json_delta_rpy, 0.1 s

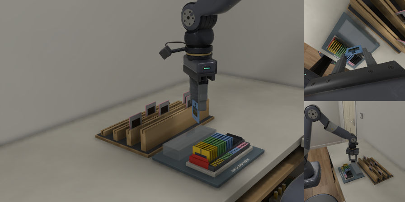R 495 21 150, 0 0 -100, 90 -43 0, 49. Base. Camera -107 641 458, 75 -58 -33, -62 -78 -3

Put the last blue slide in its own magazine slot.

{"arm": {"position": {"x": -7.1, "y": -7.2, "z": -2.2}, "rotation": {"roll": -0.1, "pitch": 0.1, "yaw": 4.4}, "grip": 0.40}}
